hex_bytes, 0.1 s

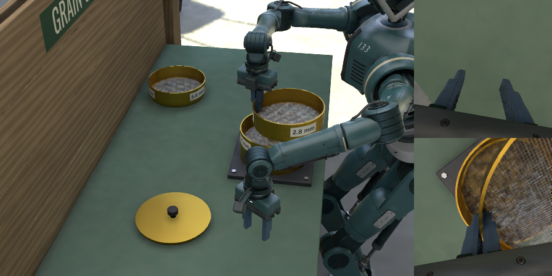R 128 981 1603, 3 100 -2, 85 -3 -53, 3. L 98 1070 1158, 0 100 0, -68 0 73, 52. Base. Camera 1156, -1 56 83, 100 2 0

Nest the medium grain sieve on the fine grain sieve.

8007FF8007EB806804FFF800800800800800800875800800800
